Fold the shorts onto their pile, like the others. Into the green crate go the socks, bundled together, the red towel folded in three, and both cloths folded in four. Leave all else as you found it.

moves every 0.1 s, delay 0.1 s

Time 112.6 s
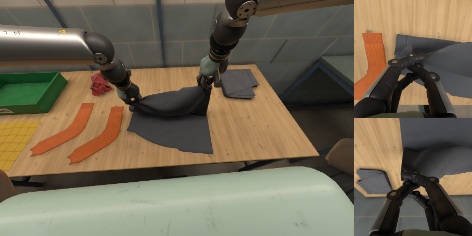C557 R529589353500597525400502491000t500508640i523487639m500520652r477486639e594500303 L445618352499597526600501500000t500493641i523514639m500481652r477514638e387523296 E495557

Rm500464484
hold
hold
hold
hold
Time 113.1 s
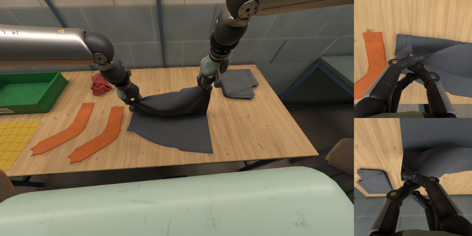C557 R529588353500597526400502491000t500509640i523487639m500520652r477486639e594500304 L445617352499597526600501500000t500494641i523514639m500481652r477514638e387523297 E495557

hold
R500499499 L500498499 B499500500
R500499502 L500499502 B498500500
R500499503 L500499504 B496500500
R500499504 L500499505 B494500500
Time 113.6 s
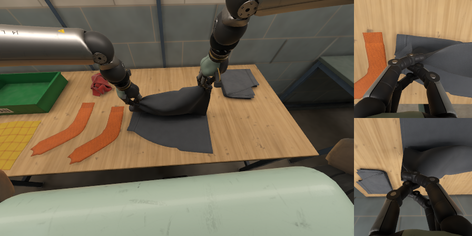C557 R529588354499597526400502491000t500508640i523487639m500520652r477486639e594500304 L445617353499597526600501500000t500494641i523514639m500481652r477514638e387523297 E495557

R499499506 L499499505 B492500500
R499498508 L499499507 B491500500
R499498509 L499499510 B489500500
R499499511 L499499511 B488500499
R499499512 L499499512 B487500499
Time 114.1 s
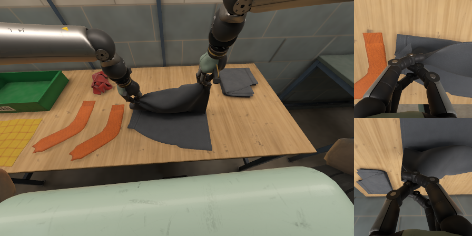C557 R528588358500597526400502491000t500509640i523487639m500520652r477486639e592501306 L445617357499597526600501500000t500494641i523514639m500481652r477514638e388523299 E495557

R499499513 L499499513 B486500500
R499499514 L499499513 B485500500
R499499514 L499499514 B485500500
R499499515 L498499515 B484500500
R499499515 L498499515 B484500500
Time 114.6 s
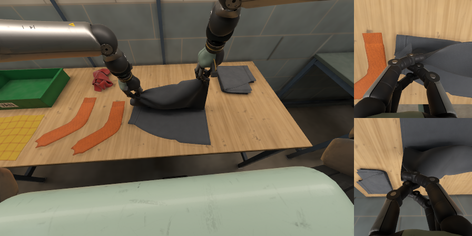C557 R527588366500597526400502491000t500508640i523487639m500520652r477486639e589502309 L444617365499597526600501500000t500494642i523514639m500481652r477514638e391524301 E495557

R499499515e489500505 L499499515 B483500499
R499498514 L499498514 B484500499
R498498514 L499498514 B485500500
R499499513 L499499514 B486500500
R499499513 L498500514 B486500500
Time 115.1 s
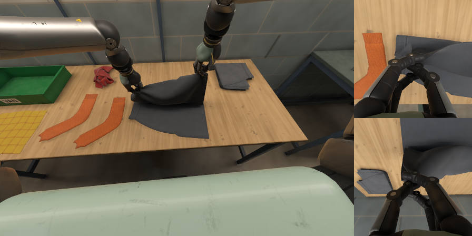C557 R526588375500597526400502491000t500509640i523487639m500520652r477486639e584502311 L443617374499597526600501500000t500494641i523514639m500481652r477514638e395525304 E495557

R499499512 L499499512 B487500500
R499499510 L500498510 B488500500
R499498508 L499498508 B490500499
R499499507 L499499507 B491500499
R500499506 L500499506 B493500500
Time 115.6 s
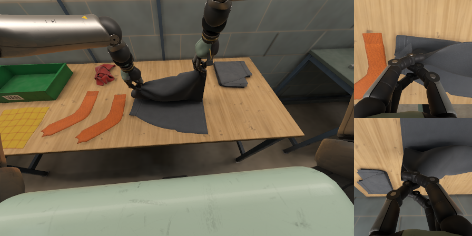C557 R526588381500597526400502491000t500508640i523487639m500520652r477486639e581503313 L443617381499597526600501500000t500494642i523514639m500481652r477514638e398526306 E495557

R500499504 L500499504 B495500500
R500499503 L499499503 B497500500
hold
R500499499
hold
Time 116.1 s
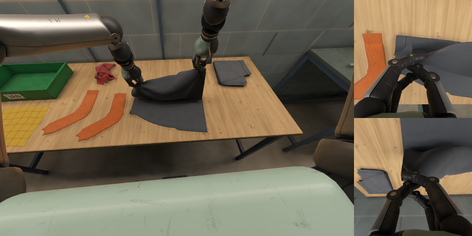C557 R526588384500597526400502491000t500508640i523487639m500520652r477486639e579504314 L443617383499597526600501500000t500493641i523514639m500481653r477514638e400526307 E495557

hold
hold
hold
hold
hold
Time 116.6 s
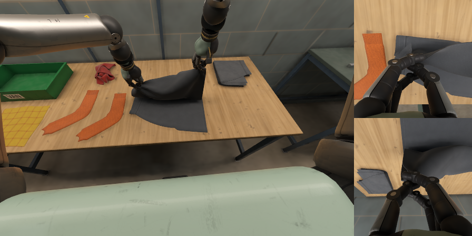C557 R526588384500597526400502491000t500508640i523487639m500520652r477486639e579504314 L443617383499597526600501500000t500494641i523514639m500481653r477514638e400526307 E495557

hold
R500500498
R500502494501500500500 L500500497502500500500
R500504488503500500500 L499502494504500500500
R501507480505500500500 L499504491506501500500
R500510474507500500500 L499504489509501500500
R500512472507500500500 L498505488510501501500
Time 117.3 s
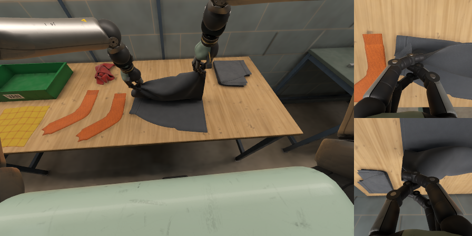C557 R526590379500596530400503491000t500509640i523487639m500520652r477486639e583504313 L442618381499595531600501500000t500494641i523514639m500481653r477514638e396527305 E495557

R500513473507500500500 L498506488510501501500
R500515474507500500500 L498508489510501500500
R500515476507500500500e507502498 L499508489509501500500
R501517476507500500500e502502500 L499508489510501500500
R501517476507500500500 L499507489510501500500
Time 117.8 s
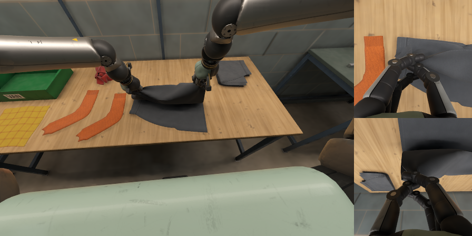C557 R526598366500590543400504492000t500508640i523487639m500520652r477486639e590505311 L441622376499588548600502498000t500494641i523514639m500481653r477514638e387530300 E495557

R500517476507500500500 L499508489509501500500
R500519477507500500500 L499509489509501501500
R500520479506500500500 L499508490509501501500
R501521480506500500500 L500509490509501501500
R501521480506500500500 L500510490509501501500
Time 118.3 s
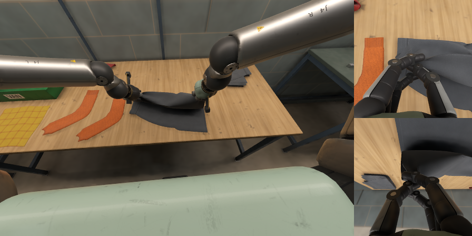C557 R526608354499584554400504492000t500508640i523487639m500520652r477486639e588508313 L441626371499578563600503497000t500493641i523514639m500481653r477514638e381535296 E495557

R500521481506500500500e476506513 L500509491508501500500
R500522481506500500500e469509515 L500510491508501500500
R500523482507500499500 L500509491509501501500e491518494
R499523483506500500500 L500510491508501501500e490521491
R499523484506500500500e448515514 L500511491508501500500e490520491
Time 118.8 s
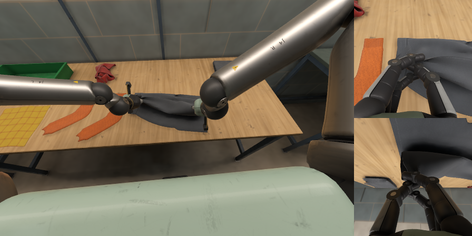C557 R526620345499577564400505493000t500508640i523487639m500520652r477486639e573513321 L441632367499567574600506496000t500494641i523514639m500481653r477514638e377542294 E495557

R499523485506500500500e431513508 L501511492508501500500
R498524486506500499500e421516503 L500511492508501501500
R498523487506500499500e420525497 L501511492508501500500
R497522488506500500500e428532493 L500510493508500500500e511503512
R497517491e450528491 L499506495507500501500e511504510
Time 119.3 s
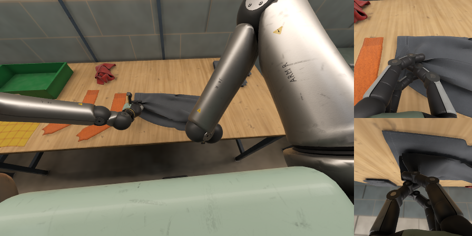C557 R525634337499570571400507493000t500508640i523487639m500520652r477486639e536523325 L441639363499556583600507496000t500493641i523514639m500480653r477514638e375549292 E495557

R499511494502501501500e470516492 L500504497e508505507
R500504497 L501501499502500500500e505503503
R501501498 Le502502501
L502499499501500500500
hold
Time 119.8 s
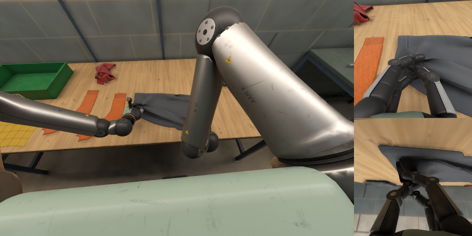C557 R524639335499567574400506493000t500508640i523487639m500520652r477486639e520531321 L440641362499550586600508497000t500494641i523514639m500481653r477514638e378550296 E495557

hold
hold
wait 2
R502502499 L500501499
R502506500499500500500 L500503498499499499500
R502510502497500500500e525501511 L500506498498499498500i500501500
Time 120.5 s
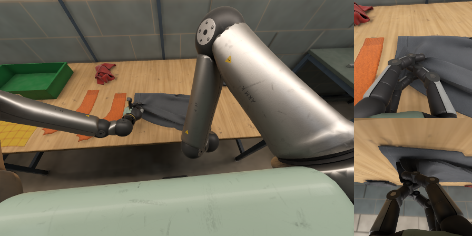C557 R524640335499567574400506493000t500509640i523487639m500520652r477486639e520531321 L440641362499550587600508497000t500493641i523514639m500480653r477514638e379550296 E495557

R502511503496500500500 L499508498498499498500
R503509502496500500500 L499506498498499499500
R502506501497499500500 L500503498
hold
hold
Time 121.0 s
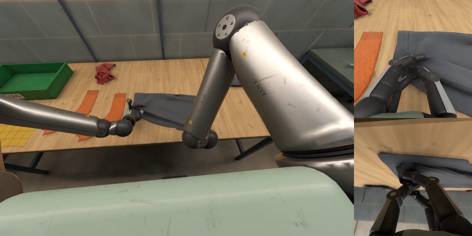C557 R524645336499572570400506493000t500508640i523487639m500520652r477486639e531531326 L439645362498553585600506499000t500493641i523515639m500481653r477514638e377553294 E495557

hold
hold
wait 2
R502500499
hold
hold
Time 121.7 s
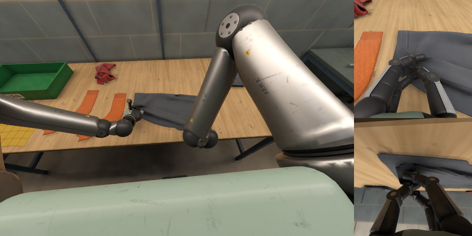C557 R525645337499572570400506492000t500509640i523487639m500520652r477486639e532531326 L439645362498553585600505499000t500493641i523515639m500481653r477514638e377553295 E495557

hold
hold
L500500499
R502499499t500514490i500502502m500468487r500502501 L499500499t500484487i500497501m500533486r500498501
R503499499t500502497i500511504m500476490r500511504 L499499499t500496495i500488504m500523490r500489505
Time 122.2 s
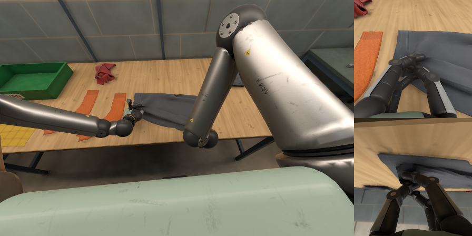C557 R525645337499572570400506492000t500508640i523487639m500520652r477486639e532531326 L439645362498553585600505499000t500493641i523515639m500481653r477514638e377553295 E495557

R503500498t500493503i500514507m500481494r500515507 L499499498t500508502i500484507m500519493r500485507
R503500498t500484505i500518506m500488495r500518506 L499499498t500515504i500481507m500512494r500481507
R503499499t500487505i500510504m500484494r500510504 L498499498t500510503i500490504m500516493r500490504
R503499499t500484503i500511503m500487493r500508501 Lt500511502i500490502m500512493r500492502
R503500499t500494498i500503501m500487494r500502500 L499499498i500497501m500513495r500498501
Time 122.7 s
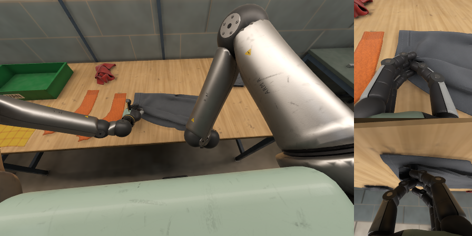C557 R526645337499572570400506492000t500496645i523504646m500512649r477504646e533531326 L438645361498553585600505499000t500505645i523497646m500488649r477497646e377552294 E495557

R503500499t500496499i500504501m500500499r500504501e509502503 L499499499t500505498i500496500m500503497r500496500
R503499499t500501500i500501500m500503501r500502501e510502503 L499499499t500501500i500498500m500498500r500497500
R503499499t500498500i500504500m500507501r500505500 L499499498t500503500i500495500m500492501r500494500
R503500498t500497500i500504500m500506501r500505500 L499499498
R503500498t500493500i500507500m500508501r500507500 L498499498t500506500i500493500m500491501r500493500
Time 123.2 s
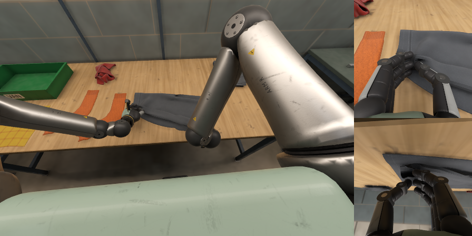C557 R527645337499572569400506492002t500489645i523509647m500508646r477509647e536532327 L437645361498553585600506498001t500512644i523491646m500493645r477491646e376552294 E495557

R503499498499500500500t500498500i500503500m500503500r500502500 L498499498499500499500t500503500i500497500m500496500r500497500
R503499498498500500500t500496500i500504500m500504500r500504500 L499499497498500499500t500505500i500495500m500495500r500495500
R503499497498500501500 L500498495497500500500t500503500i500497500r500497500
R503499495497500501500t500494500i500506500m500506500r500506500 L501498494496500500500t500506500i500494500m500494500r500494500
R503498494497500500500t500497500i500503500m500503500r500503500 L500497493496499500500t500503500i500497500m500497500r500497500
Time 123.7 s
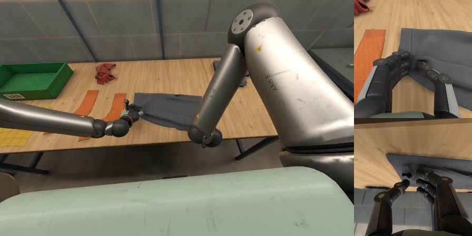C557 R528645336499573568400505492014t500483645i523515647m500515647r477515647e540530328 L436645360499555583600505498016t500518644i523484646m500484646r477484646e374552291 E495557

R503497493497500500500t500495500i500505500m500505500r500505500 L500497492496499500500t500505500i500495500m500495500r500495500
R503497494497500500500t500498500i500502500m500502500r500502500e518496501 L499497493496500499500i500497500m500497500r500497500
R504497494497500500500t500495500i500505500m500505500r500505500e524498502 L499497493496500499500t500506500i500494500m500495500r500494500
R504497495496501500500t500497500i500502500m500503500r500502500e529497501 L499495495495500500500t500503500i500497500m500497500r500497500
R502494497494501500500t500495500i500505500m500505500r500505500e540492499 L499493497492500500500t500505500i500495500m500495500r500495500
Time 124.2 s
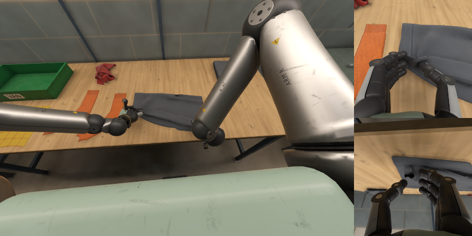C557 R530644334499577564400505492025t500478645i523521647m500521647r477521647e548527328 L435644357499561579600503499028t500524645i523478647m500478646r477478647e370551286 E495557

R501488499491500500500t500498500i500502500m500502500r500502500e554487494 L496487499488499499500t500503500i500497500m500497500r500497500
R501480501489500500500t500495500i500505500m500505500r500505500e565482488 L493479501485499499500t500506500i500495500m500495500r500495500
R500473502488500501500t500497500i500502500m500502500r500502500e567486483 L490472502483498500500t500503500i500497500m500497500r500497500
R499469504488500501500t500495500i500505500m500505500r500505500e559490481 L488468502483498500500t500505500i500495500m500495500r500495500
R500469506488500500500t500498500i500502500m500502500r500502500e544488480 L488467502483498500500t500503500i500497500m500497500r500497500
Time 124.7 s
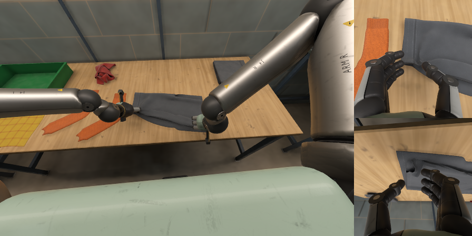C557 R530635334500587550400504492037t500472645i523526647m500526647r477526647e576520324 L432635356500578563600501499040t500530645i523472647m500472646r477472647e370543285 E495557

R499470507488500500500t500495500i500505500m500505500r500505500e531484481 L487469503482498500500t500506500i500495500m500495500r500495500
R498472508487500500500t500493500i500507500m500507500r500507500 L485472506482499500500t500508500i500493500m500493500r500493500e508482505
R499476511486500500500t500490500i500510500m500510500r500510500 L484475509482500500500t500510500i500490500m500490500r500490500e511484508
R499479514486500500500t500488500i500511500m500511500r500511500 L482478511481500500500t500510500i500491500m500491500r500491500e516484513
R499481516486500500500i500509500r500509500 L480479515482500500500t500507500
